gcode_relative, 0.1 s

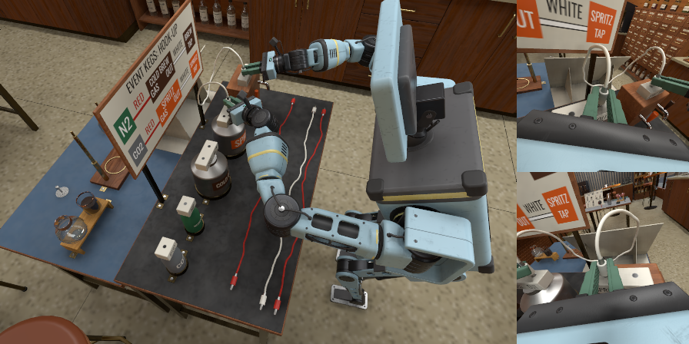R 696 -328 227, 94 21 -26, 22 -98 1, 16. L 697 -146 229, 80 -55 -25, -57 -82 0, 16. Base. Camera 365 616 988, 16 -54 -83, -96 -28 0

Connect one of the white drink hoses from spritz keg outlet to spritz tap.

T1 G91 G1 X0.0 Y0.0 Z0.0 A0.0 B0.0 C0.0 S0.0
T2 G91 G1 X-0.1 Y0.4 Z-0.5 A0.0 B0.0 C0.0 S0.0
